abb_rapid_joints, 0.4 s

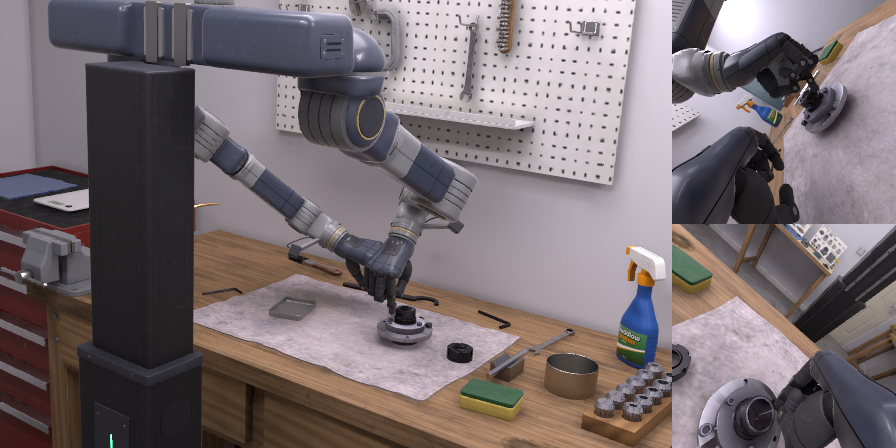R joints 2 61 -80 37 83 -105 -149, 457 -81 73, 0 0 -100, -100 -8 0, 0, tips 21 44 80, 17 47 124, 6 43 74, -10 40 66, -22 39 60. L joints 22 63 -119 41 2 46 40, 572 20 56, 30 -41 -86, 9 91 -41, 8, tips 17 -31 106, 18 -64 107, 7 -44 74, -10 -40 66, -21 -39 59. Torso joints 788. Base. Camera -932 -956 677, 78 57 -26, 60 -80 4
T_ROB_R: MoveAbsJ [2.4,61.3,-79.8,36.6,83.4,-104.8,-149.2], vmax, fine, tool0;
T_ROB_R: g_MoveTo 0.0;
T_ROB_R: Set_thumb [21.2,44.2,80.2];
T_ROB_R: Set_index [17.4,46.6,123.9];
T_ROB_R: Set_middle [6.0,43.4,74.4];
T_ROB_R: Set_ring [-10.0,39.7,66.4];
T_ROB_R: Set_little [-22.0,38.9,60.0];
T_ROB_L: MoveAbsJ [21.8,63.3,-119.1,40.8,2.3,45.6,39.8], vmax, fine, tool0;
T_ROB_L: g_MoveTo 8.2;
T_ROB_L: Set_thumb [17.1,-30.8,106.0];
T_ROB_L: Set_index [17.8,-64.1,107.3];
T_ROB_L: Set_middle [6.7,-43.9,74.4];
T_ROB_L: Set_ring [-9.6,-39.9,65.7];
T_ROB_L: Set_little [-21.0,-39.1,59.4];
Set_torso [788.2];
Set_base [0.0,0.0,0.0];

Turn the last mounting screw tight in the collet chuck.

T_ROB_R: MoveAbsJ [2.0,60.1,-76.5,36.4,80.0,-105.6,-149.4], vmax, fine, tool0;
T_ROB_R: Set_thumb [21.2,44.2,80.1];
T_ROB_R: Set_index [17.0,46.4,123.8];
T_ROB_R: Set_middle [6.1,43.2,74.6];
T_ROB_R: Set_ring [-10.0,39.7,66.3];
T_ROB_R: Set_little [-21.9,38.9,59.9];
T_ROB_L: MoveAbsJ [21.6,63.1,-119.0,40.5,2.3,45.7,39.7], vmax, fine, tool0;
T_ROB_L: g_MoveTo 8.4;
T_ROB_L: Set_thumb [17.2,-30.7,106.0];
T_ROB_L: Set_middle [6.7,-44.0,74.4];
T_ROB_L: Set_ring [-9.7,-39.8,65.7];
T_ROB_L: Set_little [-20.8,-39.1,59.5];
Set_torso [789.4];
